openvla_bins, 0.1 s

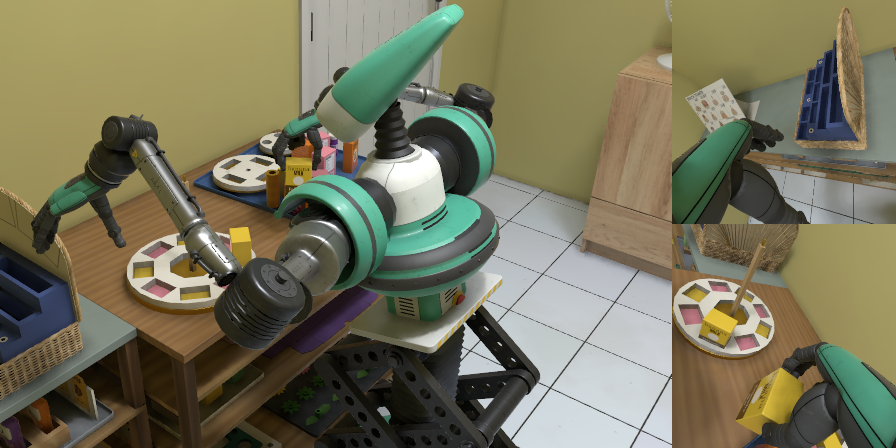R -87 -139 1770, -5 88 47, -100 -2 -8, 56, tips 15 12 124, 23 83 125, 6 83 125, -10 42 56, -22 42 51. L -410 26 1230, -1 86 51, 100 2 -1, 96, tips 15 12 123, 21 -106 124, 4 -106 125, -13 -107 122, -28 -104 102. Base. Camera 1753, 2 -86 -52

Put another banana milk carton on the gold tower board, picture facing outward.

119 136 114 127 126 127 110 128 128 128 128 128 128 128 128 128 128 128 128 128 128 128 128 128 128 128 128 128 255 128 128 128 128 128 128 128 128 128 128 128 128 128 128 128 128 128 128
